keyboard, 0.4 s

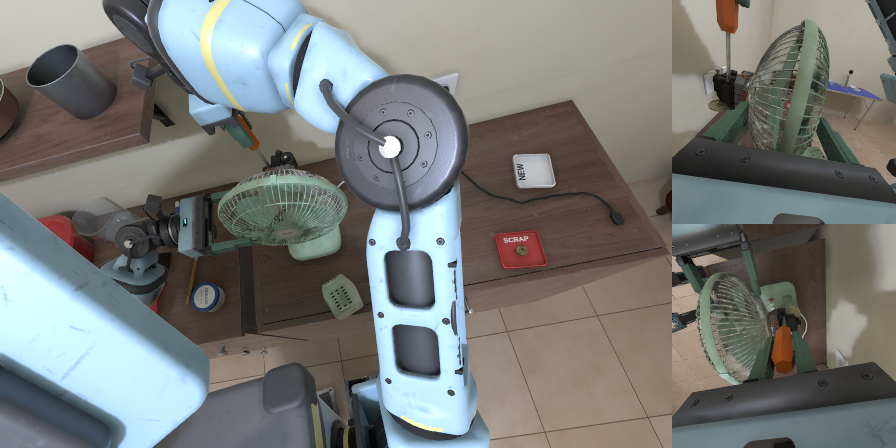R -226 383 343, 1 100 4, -20 -4 98, 25. L -274 506 243, 98 7 16, 16 3 -99, 94. Base. Camera 786, -16 91 39, 98 18 0

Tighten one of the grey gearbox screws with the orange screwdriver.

R> r2 x25 L> x1
